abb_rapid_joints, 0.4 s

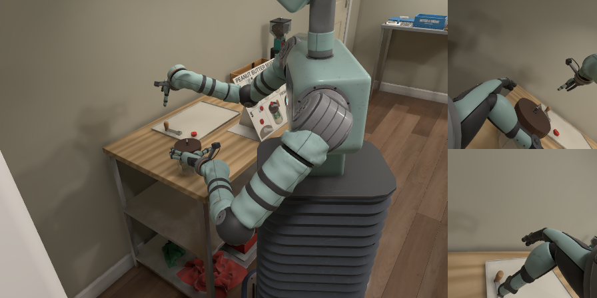R joints 30 35 -5 94 25 -113 121, 561 -453 203, 39 -16 -91, 22 -94 26, 81, tips 13 -11 103, 20 89 104, 5 90 105. L joints 38 22 -74 96 122 34 -12, 400 -140 139, 5 -99 -14, -100 -5 0, 81, tips 13 30 91, 17 -108 92, 4 -109 92. Torso joints 317. Base. Camera 185 883 779, 8 -84 -53, -100 -7 -4
T_ROB_R: MoveAbsJ [30.4,35.0,-4.8,93.6,24.5,-112.6,120.6], vmax, fine, tool0;
T_ROB_R: g_MoveTo 80.6;
T_ROB_R: Set_thumb [12.9,-10.5,103.1];
T_ROB_R: Set_index [19.9,89.2,104.3];
T_ROB_R: Set_middle [5.3,89.8,105.1];
T_ROB_L: MoveAbsJ [38.5,21.9,-74.1,96.3,122.4,33.8,-11.9], vmax, fine, tool0;
T_ROB_L: g_MoveTo 80.6;
T_ROB_L: Set_thumb [12.6,29.5,90.8];
T_ROB_L: Set_index [17.4,-107.8,91.6];
T_ROB_L: Set_middle [3.8,-108.8,92.4];
Set_torso [317.2];
Set_base [0.0,0.0,0.0];

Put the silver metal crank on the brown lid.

T_ROB_R: MoveAbsJ [38.8,41.3,-16.0,72.9,28.2,-95.7,99.3], vmax, fine, tool0;
T_ROB_R: g_MoveTo 50.1;
T_ROB_R: Set_thumb [13.0,9.4,104.3];
T_ROB_R: Set_index [19.8,70.8,105.5];
T_ROB_R: Set_middle [5.3,71.4,105.1];
T_ROB_L: Set_thumb [12.3,30.1,90.8];
T_ROB_L: Set_index [17.4,-108.1,91.3];
T_ROB_L: Set_middle [3.9,-108.7,92.5];
Set_base [0.0,-0.1,0.0];
